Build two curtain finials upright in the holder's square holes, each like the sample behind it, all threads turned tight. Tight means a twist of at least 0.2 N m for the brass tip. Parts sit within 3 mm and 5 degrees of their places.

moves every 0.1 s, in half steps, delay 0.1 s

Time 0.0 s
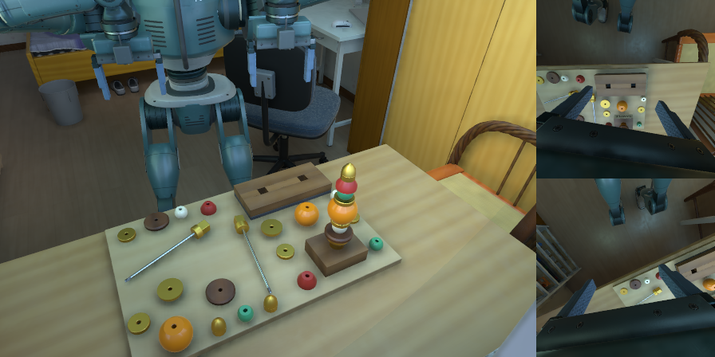C538 R426594443500600501598500522110e352551436 L507586444500600500598500521110e560542496

hold
B505500504
B516501514
B531503527
B545505538
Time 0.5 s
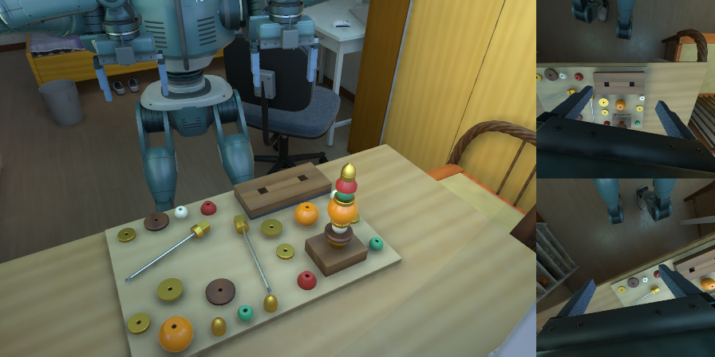C538 R429594439500600500597500524110e355551432 L510586443500600500597500523110e562542495

B554506545
B558506549
B556506548
B549505542
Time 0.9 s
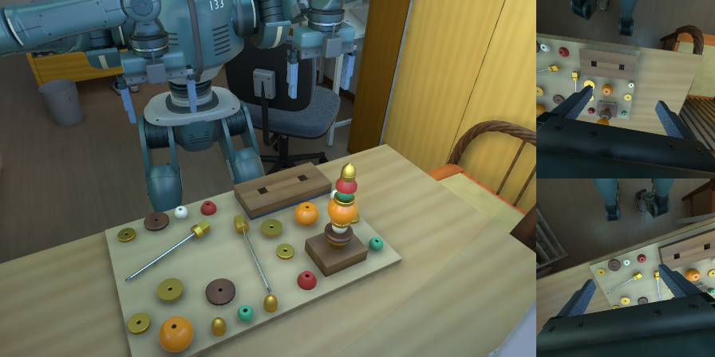C538 R450595417500600501593500537110e375551403 L530586431500600500593500536110e572542491

B538504532
B523502520
hold
hold
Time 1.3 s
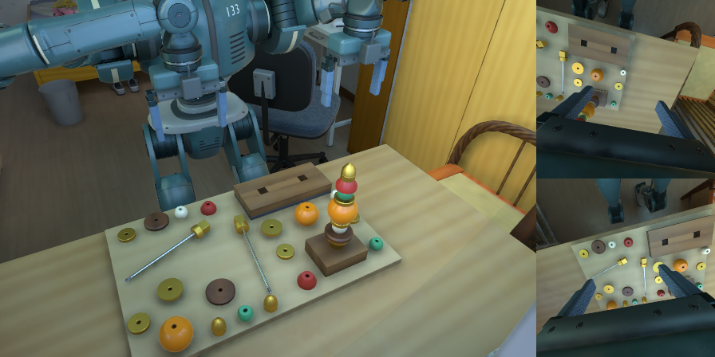C538 R465595404500600501589500545110e394551381 L543587425500600501590500544110e581543489

hold
hold
hold
hold
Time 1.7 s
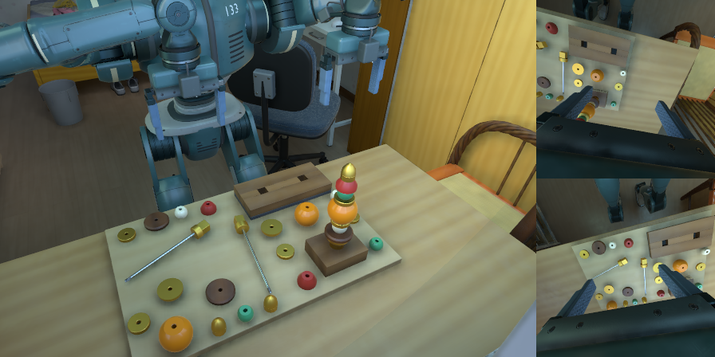C538 R464595405500600501590500545110e394551381 L542586426500600500590500544110e581542489

hold
R504504498498508499460 L503504507502490501460
R506510494497520498460 L508510514503478502460
R510518492492534497460 L515516526507462504460
R514524490489546498460 L518520532507450507461
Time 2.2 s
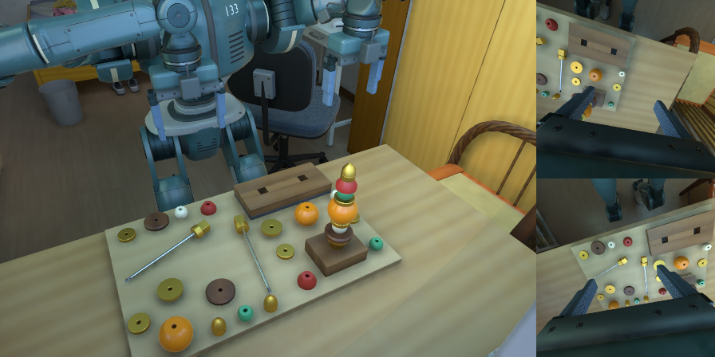C538 R464595404501600499592500538100e394551381 L543587427499600502586500551099e581543490

R516528486488554497460 L522524537509442508500
R516528486488558497460 L523524538508438510500
R516528486487560499468 L521524539508436510500e511518554
R516528486487560501500 L519524538505436510500
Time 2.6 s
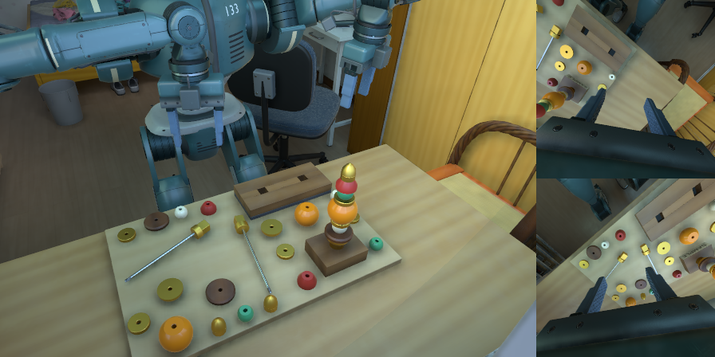C538 R467601402500600491600500501064e397551380 L547592435492600506559500581063e584548499

R517528485486560503500 L520524536504436512500
R514528485488560504500e544492502 L522526537504436512500
R516526486487560506500 L523526535501436513500
R515524488489560507500 L523524535500436512500
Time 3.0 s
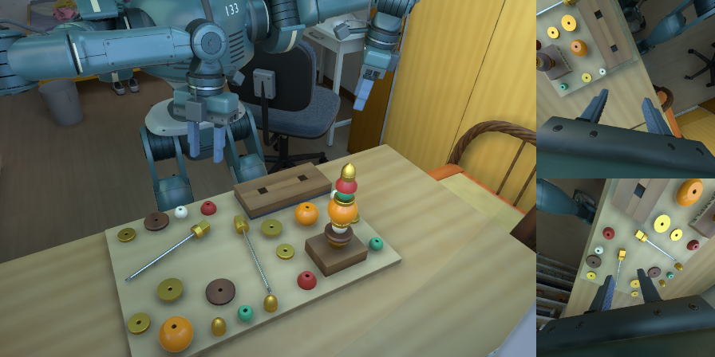C538 R471607399492598483591500458041e406550380 L551598443481598503515500599060e586553512

R515526488489560507500 L524524534498436511500
R515526488490560508500 L522524533498436511500
R515526491492560509500 L522524533495438511500
R515526491493560512500e548506506 L525524532495438511500
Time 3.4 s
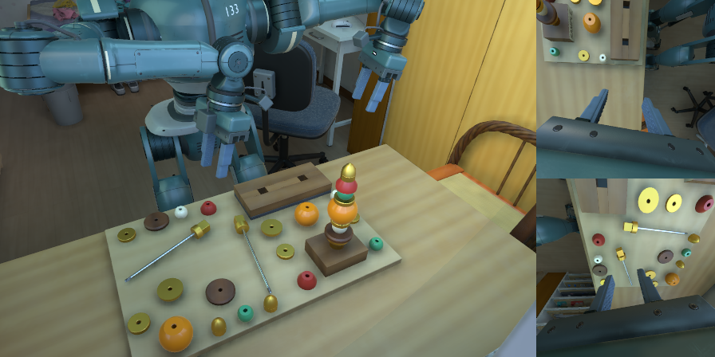C538 R474613396477596482564500423041e416551380 L556603450474596491467500594060e584562528

R514526492494560513500e549490512 L526524533494436510500
R516526493495560511500e545494511 L526524533492436509500
R516526493495560511500e540510508 L525524532490440508500e454550570
R515528495499560513500 L525522528491444506500
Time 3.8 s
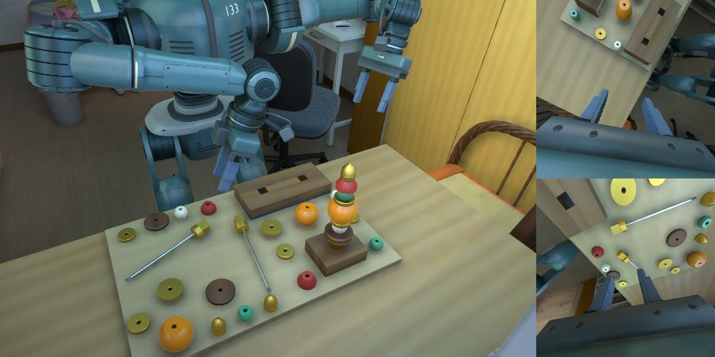C538 R477618394462592491524500403041e427551382 L561608457475593474428500569060e577571545

R515528498501558513500 L521516520493458503500
R515528498501558513500 L512510515496472502500
R514528500503558511500 L505504508499486502500
R514530500504560512500 L503502502
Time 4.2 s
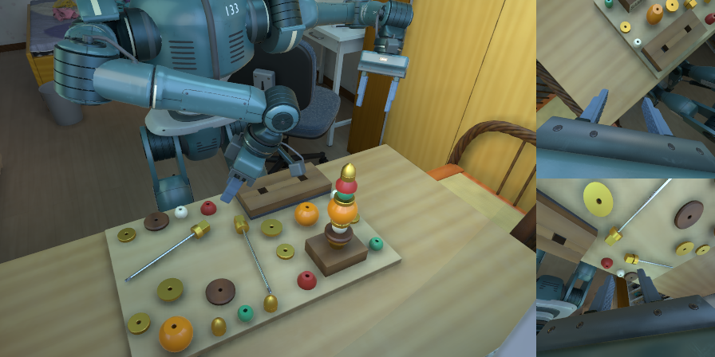C538 R480624393453588510479500402041e434557384 L565612462482591462409500542060e569579556

R514530500505560510500 L500500500500500500500
R513532501507558511500 L500500500
R513532501508558510500 L500500500
R515532502509558508500
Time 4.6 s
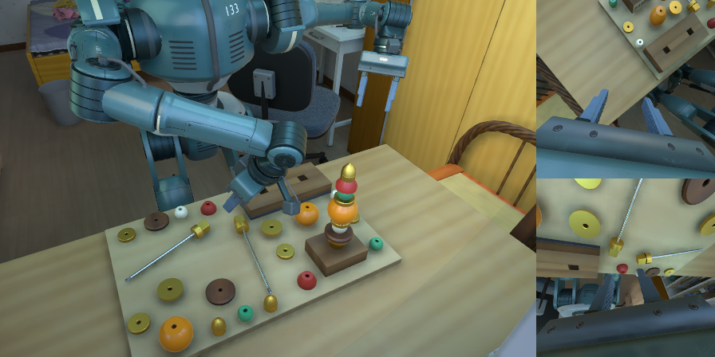C538 R484631394455583534439500421041e436565384 L566612462483591461408500540060e568579556

R513530501510556506500
R511528502510552506500
R509522501507540504500
R506514501503526502500
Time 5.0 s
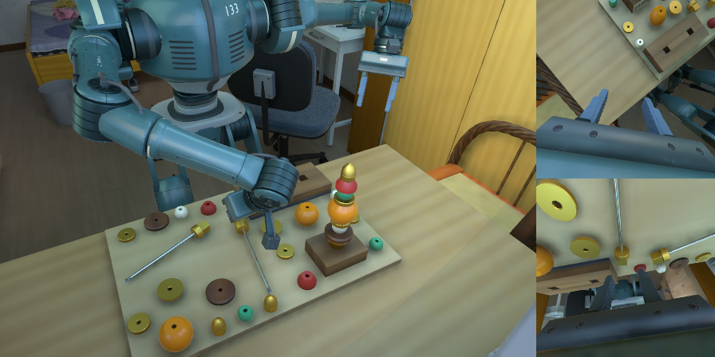C538 R486637394469577556412500452041e434572383 L566612462483591461409500540060e568579556

R502506501502512501500
hold
R502500501501500498500
hold
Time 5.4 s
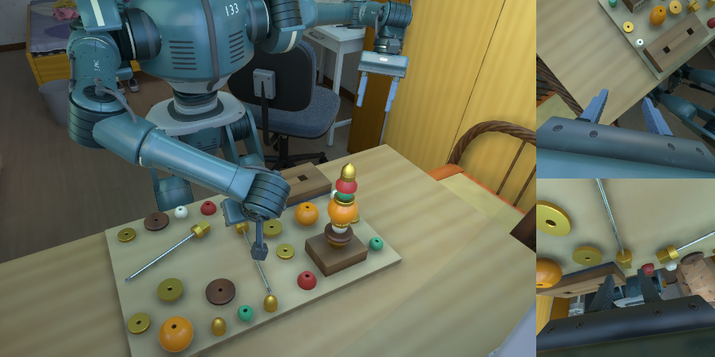C538 R487639394476576561407500463041e432574382 L566612462483591461409500540060e568579556

R500500500500500500500
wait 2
R498512499
R496524500500498500500
R494540501
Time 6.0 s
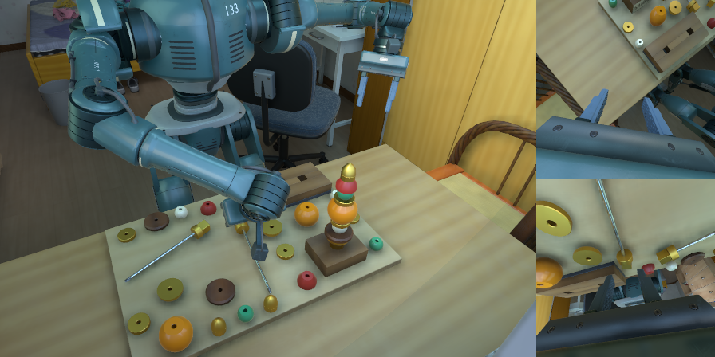C538 R487640394476576561407500463041e432575383 L566612462483591461409500541060e568579556

R497548501
R497544501
R500530500500500500478
R500516500
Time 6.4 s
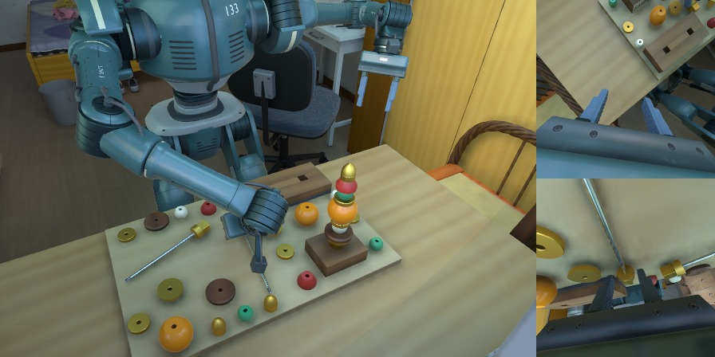C538 R486649394475575561407500463041e434580384 L566612462483591461409500541060e568579556

hold
R500502500
hold
hold
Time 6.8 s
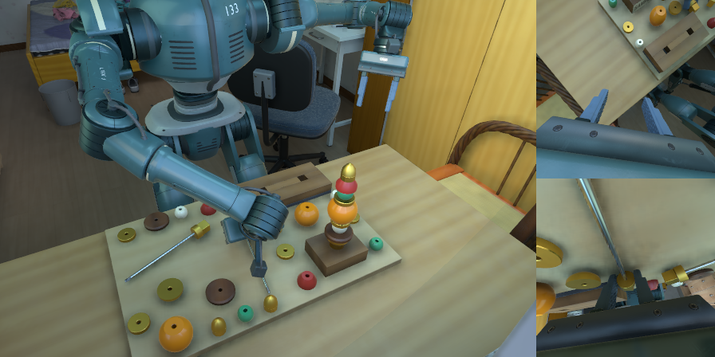C538 R486651394475575561407500463029e434581384 L566612462483591461409500541060e568579556

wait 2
R500484500
R500466500498498499500
R501454503495494497500
R500454507490488496500
R504454509484474492500e500446496
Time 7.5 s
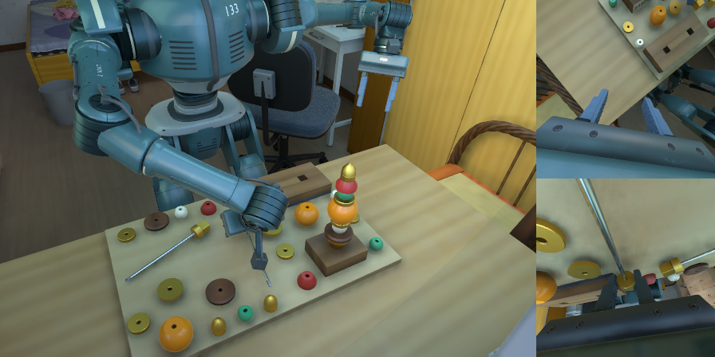C538 R486645395475577559408500461029e433577383 L566612462483591461409500541060e568579556

R507454511477462488500
R513450520476452485500
R518448528480448483500
R524450534483444482500
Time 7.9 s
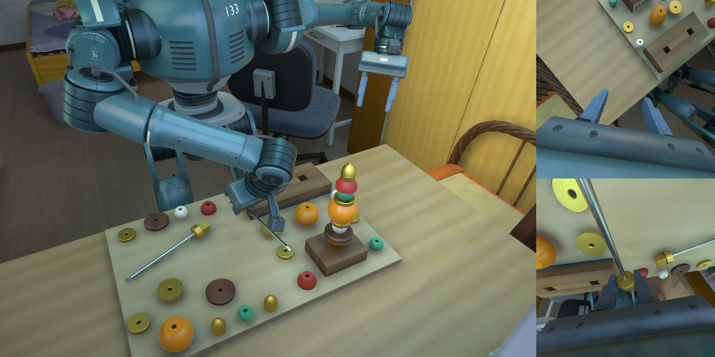C538 R488635397469586540421500438029e433565383 L566612462483591461409500540060e568579556

R529452537486444482500
R535458543487444483500
R540466546490444482500
R544476546493444477500
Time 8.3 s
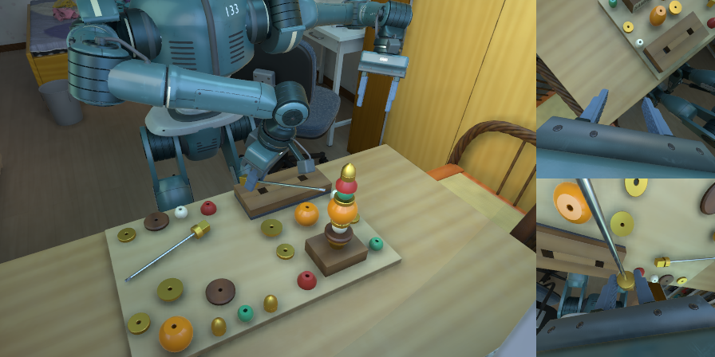C538 R494625405470594516453500412029e438556385 L566612462483591461409500541060e568579556

R549484547494446472500
R549494547495450466500
R550502545497454463500
R546510543502456459500
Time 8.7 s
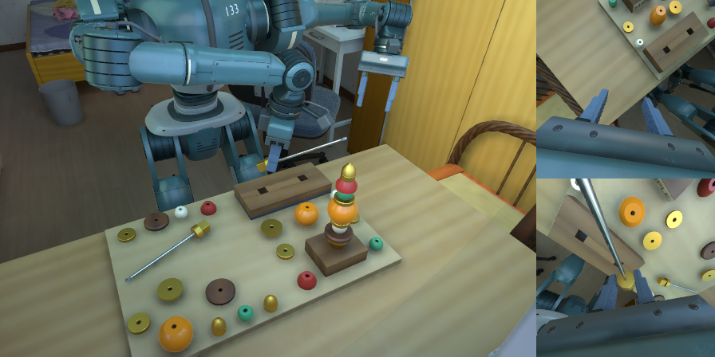C538 R504622415486599501492500400029e443553388 L566612462483591461409500541060e568579556

R544516539504458455500
R542520535508462453500
R538520533512466451500
R533522530516468451500
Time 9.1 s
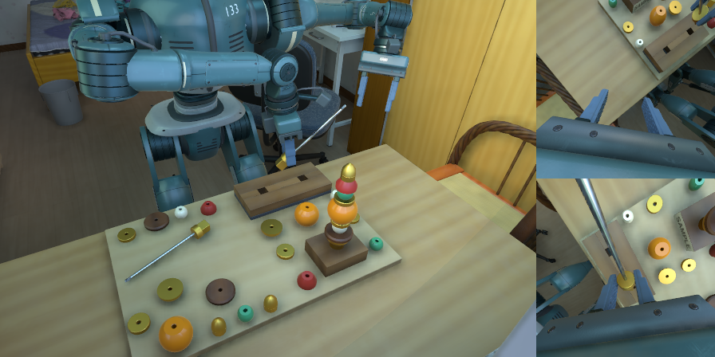C538 R513625424517598504523500403029e439557386 L566612462483591461409500541060e568579556

R528522527519470451500
R526522523522472450500e443568481
R521520523525474452500
R516518520526478455500
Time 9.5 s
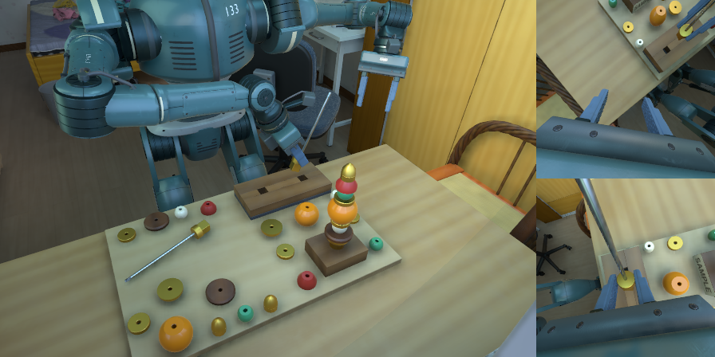C538 R520629430549584524545500411029e429570381 L566612462483591461409500541060e568579556

R512516515524482461500
R508518510517488473500
R507518504508494486500
R503512502503498495500
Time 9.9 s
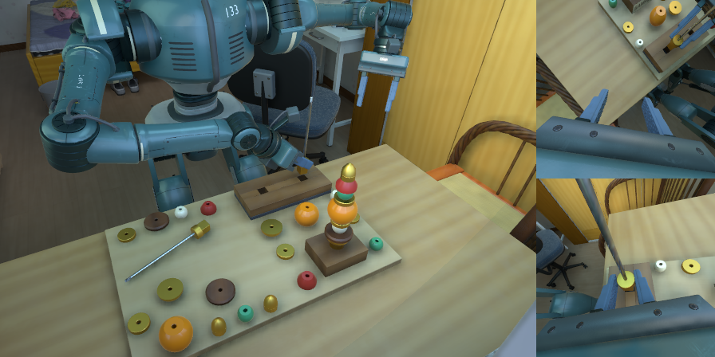C538 R523633434564562544556500417029e419586381 L566612462483591461409500540060e568580556

hold
R500500500
hold
hold
hold
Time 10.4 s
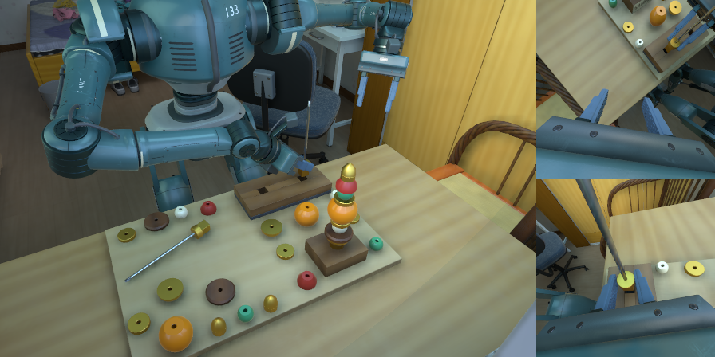C538 R523635434565560546557500418029e419588381 L566612462483591461409500541060e568580556

hold
R500502500498498499500
R498506499498496499500
R498510499500494500500
R498510499500496500500
R499510502
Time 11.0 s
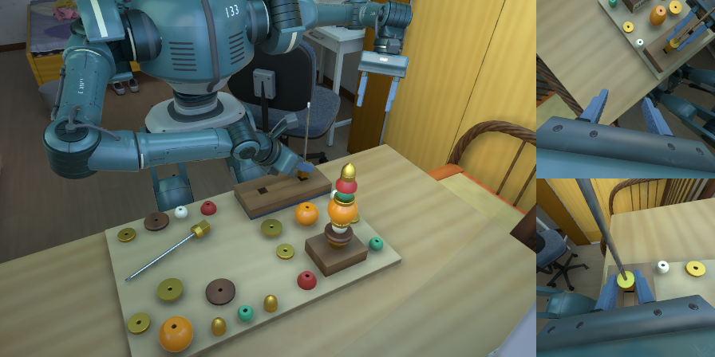C538 R523636434565560547559500419029e419589382 L566612462483591461409500541060e568580556

R499512502497498501500
R500512500
R500510500500500500500
R500510500
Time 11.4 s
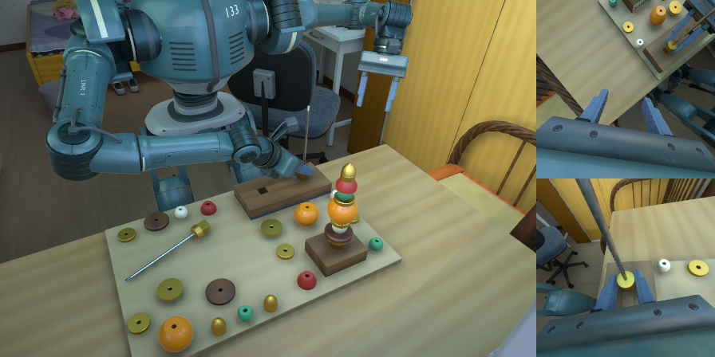C538 R523638434564561547560499420029e419590382 L566612462483591461409500541060e568580556

R500510500
R500510500
R500510500
R500510500
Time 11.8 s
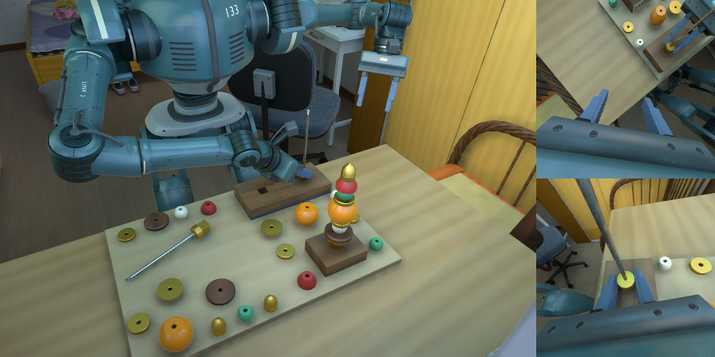C538 R523641434564561547560499420029e419591382 L566612462483591461409500541060e568580556

R500512500
R500508500
R500504500
hold
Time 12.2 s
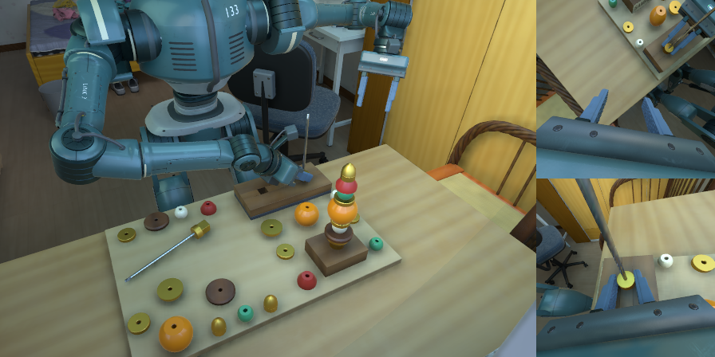C538 R523643434564561547560499420029e419593383 L566612462483591461409500541060e568580556

hold
R500500500500500500513
hold
hold
hold
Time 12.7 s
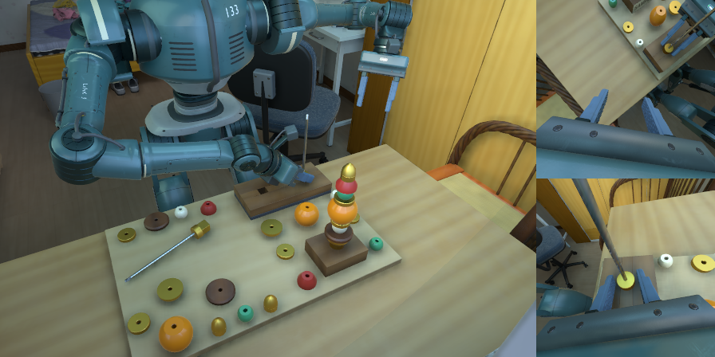C538 R523643434564561547560499420042e419593383 L566612462483591461409500541060e568580556

R493494496
R482484487
R472470478499500502500
R465458473498498503500
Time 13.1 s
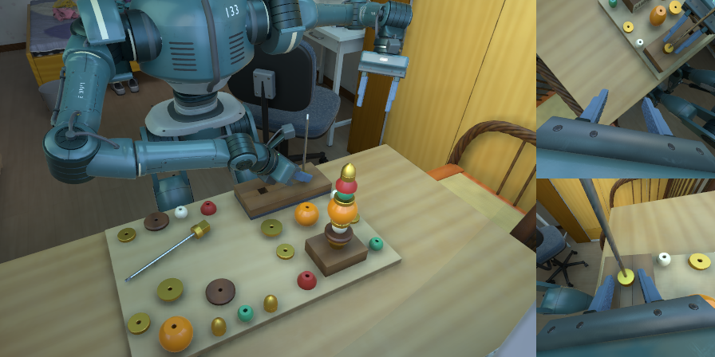C538 R520640432564561547560499420042e417592382 L566612462483591461409500541060e568580556

R461452461491492511520
R458448443482484522500e488432485
R458458424475478529500e500430488
R463482404473474532500e516442493
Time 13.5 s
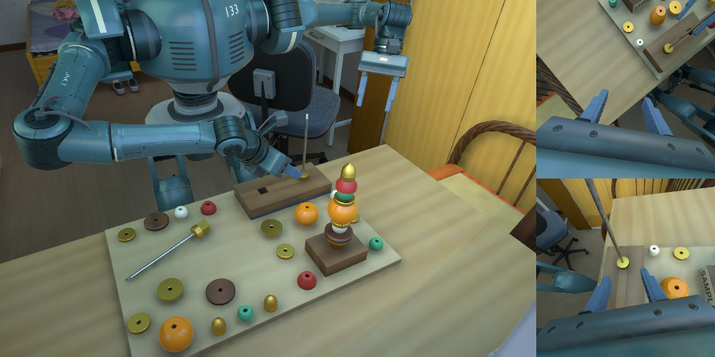C538 R512630422553572545566498425056e411582379 L566612462483591461409500541060e568579556

R466512396470474533500
R467538399468474529500
R470548415471478524500
R479544440478484519500
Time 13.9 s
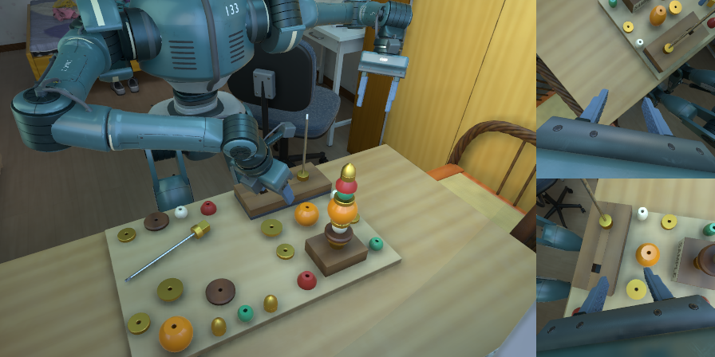C538 R504634401527590535579499439062e415573378 L566612462483591461409500541060e568579556

R488528466485492512500
R496512488
hold
hold
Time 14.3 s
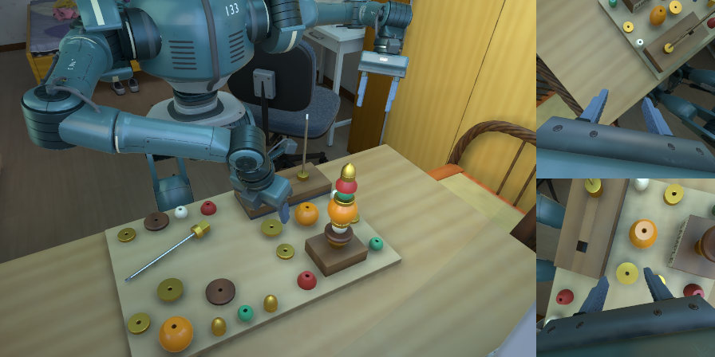C538 R502639395519594528583500444062e418572379 L566612462483591461409500541060e568579556

hold
hold
R500500500
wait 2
R500512500
R501526498
R501542498
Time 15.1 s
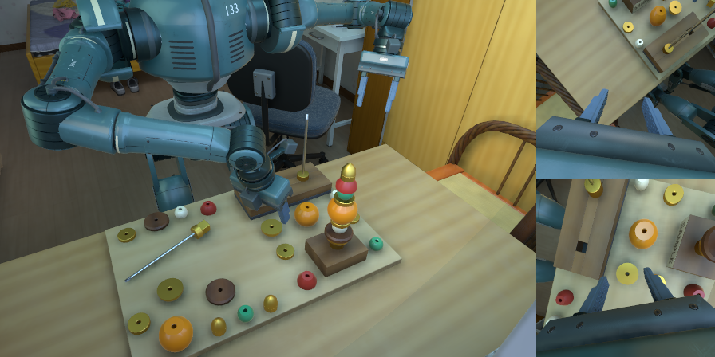C538 R502640395519594528583500443062e418573379 L566612462483591461409500541060e568579556

R501548498
R500542500
R500530500500498500474
R498518499
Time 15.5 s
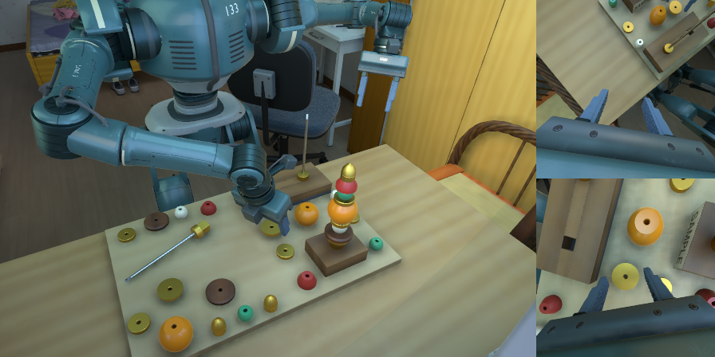C538 R502649395519594528583500444062e419578380 L566612462483591461409500541060e568579556

hold
R500502500
hold
hold
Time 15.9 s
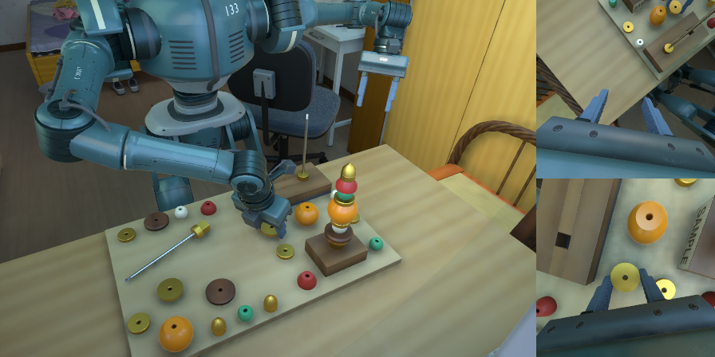C538 R502651395519594529583500444047e420579380 L566612462483591461409500541060e568579556

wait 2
R502482501
R502460504500502500500
R507432516500512500500
R509414531500522500500e492446495
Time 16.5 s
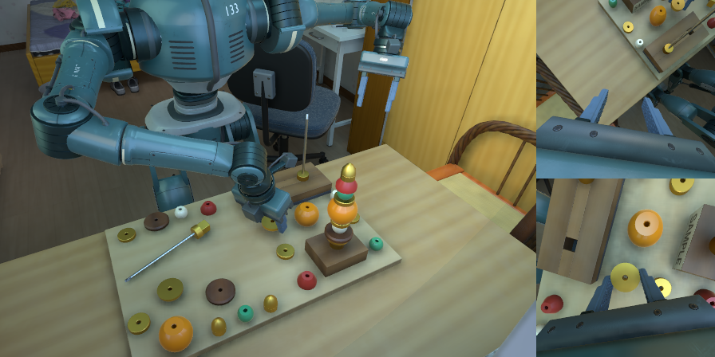C538 R503646395519594528582500443047e419577379 L566612462483591461409500541060e568579556

R512404545500532500500e493434496 Le500504500
R512404557500536500500
R512408564500538500500
R515408566501538498500
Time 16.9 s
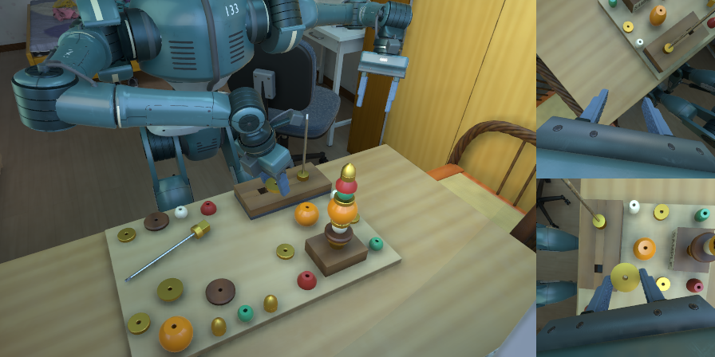C538 R505625406525594522566500425047e418564379 L566612462483591461409500540060e568579556

R520414569503538499500
R524416571502540501500
R525422573500538500500
R526430568500534500500
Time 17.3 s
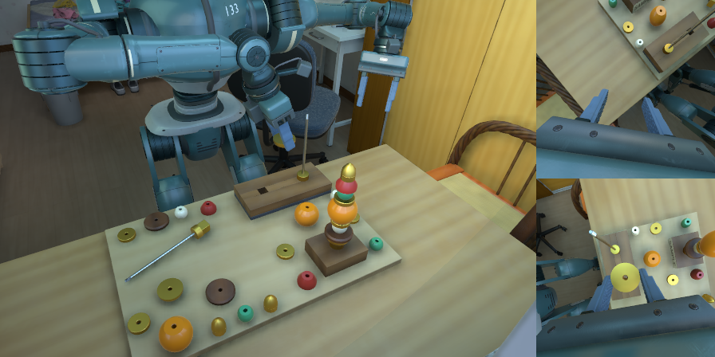C538 R509607420531594514542500409047e423551381 L566612462483591461409500540060e568579556

R521446553500526500500
R515464536502516501500
R507482519
hold
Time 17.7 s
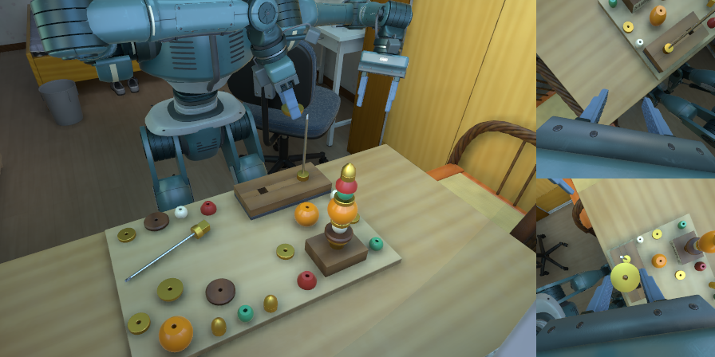C538 R513597431532594509527500404047e431540387 L566612462483591461409500541060e568579556

hold
hold
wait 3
R523502505e520494510
R541504509
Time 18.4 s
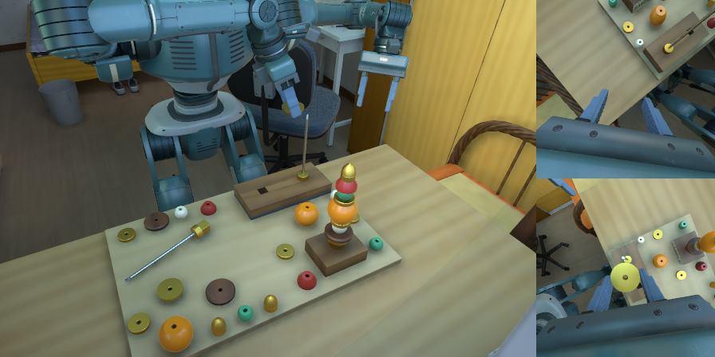C538 R514597431532594510527500404047e431540387 L566612462483591461409500541060e568579556

R542504512
R528504508
R514506504
R504516500
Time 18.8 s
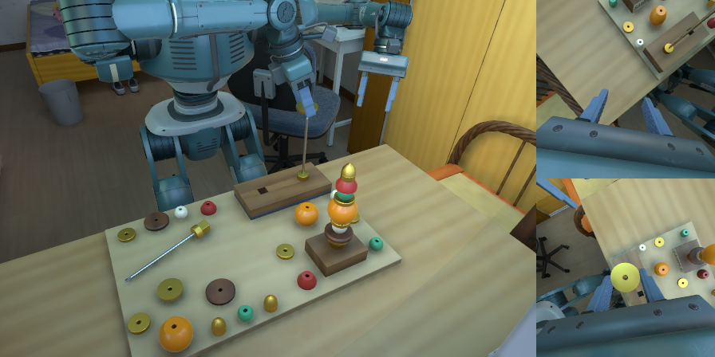C538 R521598433532594510527500404047e438540390 L566612462483591461409500540060e568579556

R502534501
R500552500
R500574500
R501590498
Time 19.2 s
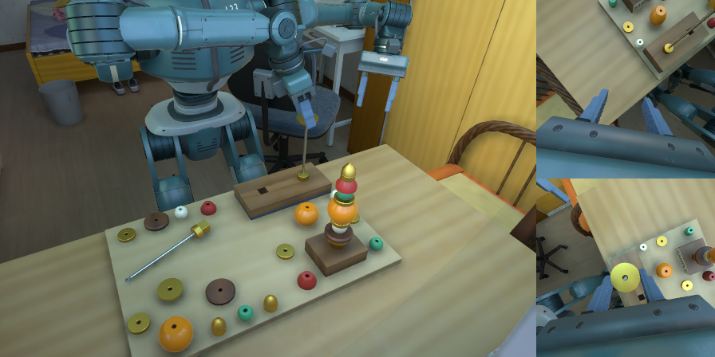C538 R522606433532594510527500404047e440543390 L566612462483591461409500541060e568579556

R500598500
R500598500
R500594500
R501586498
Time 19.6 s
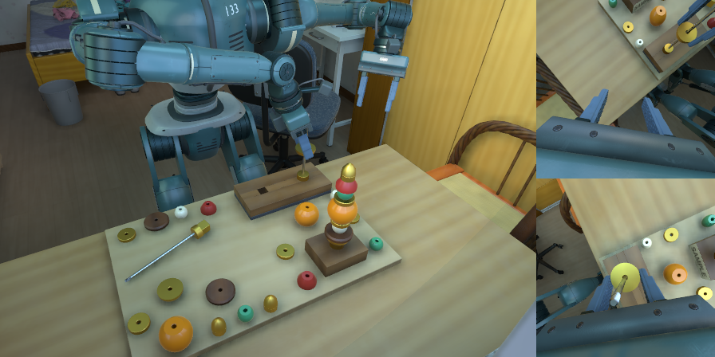C538 R522627433532594510528501404047e443553388 L566612462483591461409500541060e568579556

R501564498
R498542499e508516503
R498522499
hold
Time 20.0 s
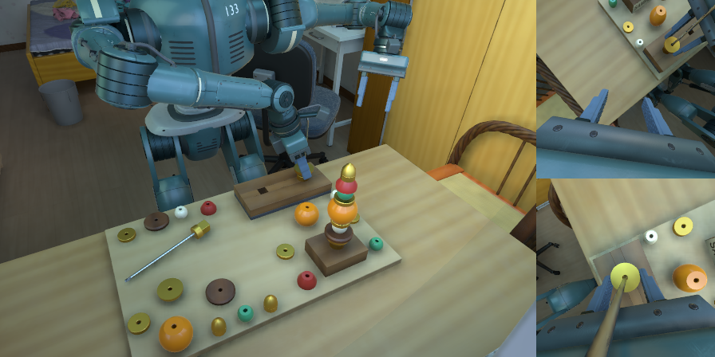C538 R522640433532594510528501404047e446560389 L566612462483591461409500541060e568580556

hold
hold
R501502498500500500510
hold
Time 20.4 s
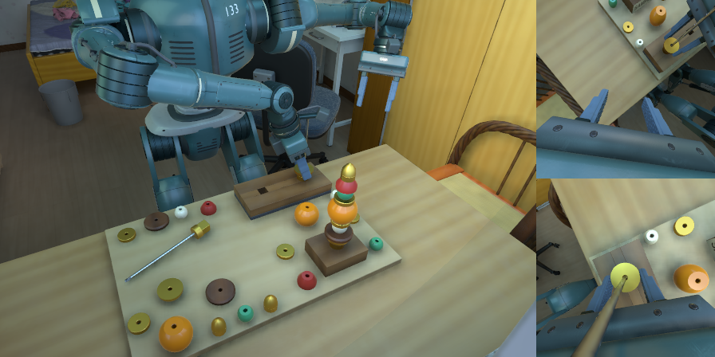C538 R522640433533594510528501404047e446560389 L566612462483591461409500541060e568580556

R500500500
hold
R500488500
R500472500
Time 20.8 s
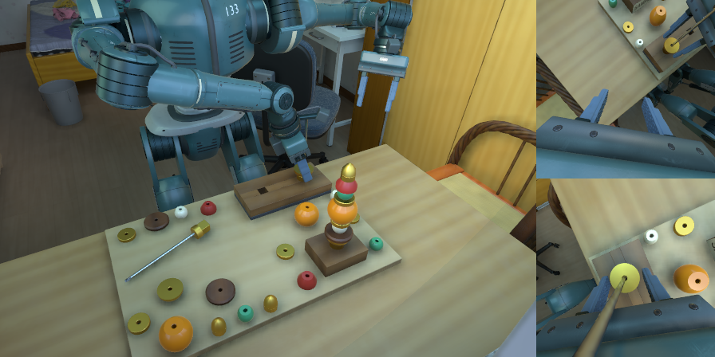C538 R522640433533594510528501404057e446560389 L566612462483591461409500541060e568580556

R496456500
R489444498
R478442493
R466450490
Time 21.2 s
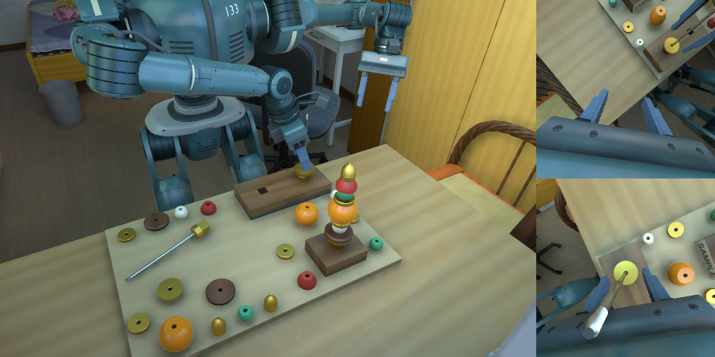C538 R520630432533594510528501404057e443556388 L566612462483591461409500541060e568580556

R454460479499504502513
R451464462500510500500
R446472440500514500500
R440480418500518500500e411484480
